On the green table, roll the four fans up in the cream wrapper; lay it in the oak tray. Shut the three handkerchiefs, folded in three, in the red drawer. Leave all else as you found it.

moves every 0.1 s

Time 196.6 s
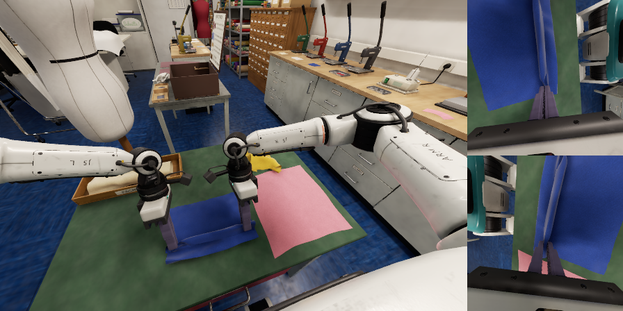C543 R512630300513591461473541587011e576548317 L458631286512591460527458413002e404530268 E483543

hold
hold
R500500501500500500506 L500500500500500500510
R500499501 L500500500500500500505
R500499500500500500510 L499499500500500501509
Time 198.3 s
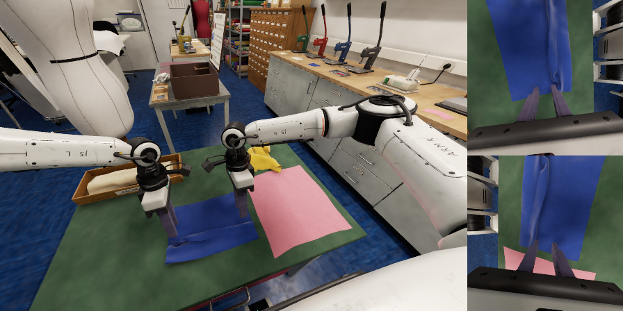C543 R508628313508597475472526592035e574544318 L456628298508597475529474408032e405525268 E483543

R495491518510500503500 L499491516510500503500
R496491517510500503503 L499490514509500503505
R497492514509500503500 L499491513508500503500
R498494510506499502500 L499494510507500502500
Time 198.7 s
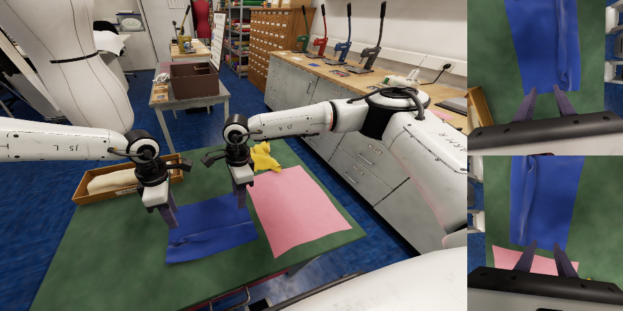C543 R506624320504599490471511595044e577541317 L455624304503599489530488405044e406519267 E483543

R498497505503500501500 L499497505
hold
hold
hold
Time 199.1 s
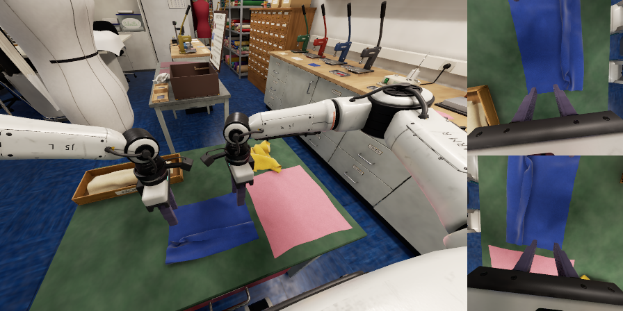C543 R506623322503600493471508595044e577540317 L455623306502600492530492405044e406518266 E483543

R502501491498500499490 L505501494498500499490
R504503481496500499475 L509502487496500499475
R505504475494499498500 L512503482494500498500
R505504471493499498477 L514504479493500498464
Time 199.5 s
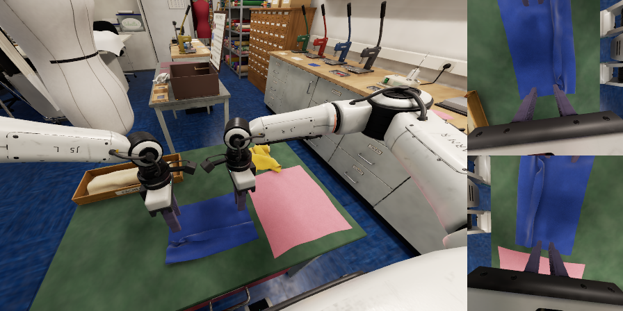C543 R507624313505599486470515594009e577541317 L459624300505599485530485406032e407519267 E483543

R505504470493500498500 L514505479493500498500
R505505472493500498500 L513505480494500498485
R504506476494500498500 L511506483495500498500
R504508480495500498493 L508507486495500498495
